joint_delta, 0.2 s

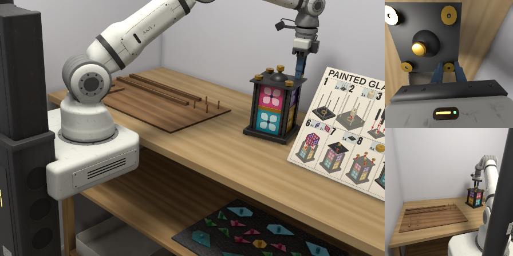R joints 25 47 58 0 75 -133, 681 -288 203, 0 0 -100, 95 30 0, 26. Torso joints 508. Base. Camera -669 -1005 626, 70 60 -39, 67 -74 6

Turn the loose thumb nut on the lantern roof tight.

R500501499501500804474 B500500500
